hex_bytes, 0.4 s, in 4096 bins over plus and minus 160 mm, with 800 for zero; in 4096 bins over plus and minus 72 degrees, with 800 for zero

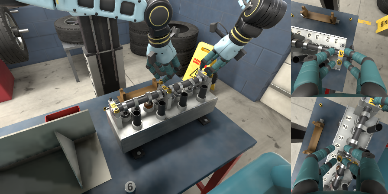R 63 307 464, 18 96 22, 77 0 -64, 20, tips 19 -18 131, 19 18 131, -19 14 129, -19 -14 130. L 230 306 504, -27 91 32, 76 0 65, 20, tips 19 18 131, 19 -18 131, -19 -18 131, -19 19 131. Base. Camera 509, 0 66 75, 100 0 0

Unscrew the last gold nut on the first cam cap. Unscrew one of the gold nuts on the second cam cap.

7C28987EA678801CE3D0E80080080080080080080080D8098007F280A7D986A7D358B866C78D22800800800800800800800800800800800800800800800
